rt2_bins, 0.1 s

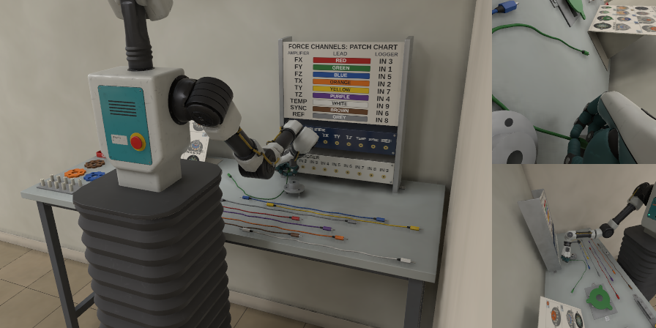R 618 -167 37, 40 -3 -92, 7 100 0, 0, tips 16 37 106, 19 52 109, 7 45 65, -10 43 57, -21 41 52. Base. Camera -928 -732 736, 84 41 -36, 42 -91 -5

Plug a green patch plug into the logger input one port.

0 127 128 128 128 128 128 255 128 128 128 128 128 128 128 128 128 128 128 128 128 128 128 128 128 128
